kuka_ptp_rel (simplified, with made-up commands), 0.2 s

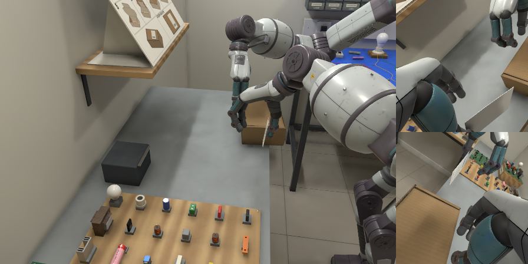R joints 54 30 -36 103 73 -87 -44, 624 -58 916, -1 -1 -100, 0 100 -1, 31, tips 21 32 153, 30 84 154, 6 84 154. L joints 52 61 -46 131 44 -69 39, 566 200 961, 0 0 -100, -93 36 0, 64, tips 22 -13 153, 30 -98 154, 6 -99 154. Torso joints 514. Base. Camera 580 1011 1467, 16 -82 -55, -98 -18 -1

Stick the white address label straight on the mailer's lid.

R: PTP_REL {A1 -0.31, A2 1.35, A3 1.32, A4 1.76, A5 -0.03, A6 0.04, A7 2.74}
R: GRIP(50.2)
R: SET_thumb({thumb_x -0.1, thumb_y -6.3, thumb_z 0.1})
R: SET_index({index_x 0.0, index_y 6.8, index_z 0.0})
R: SET_middle({middle_x 0.0, middle_y 6.8, middle_z 0.0})
L: PTP_REL {A1 0.02, A2 -0.04, A3 -0.02, A4 0.02, A5 -0.03, A6 -0.06, A7 0.02}
L: GRIP(63.9)
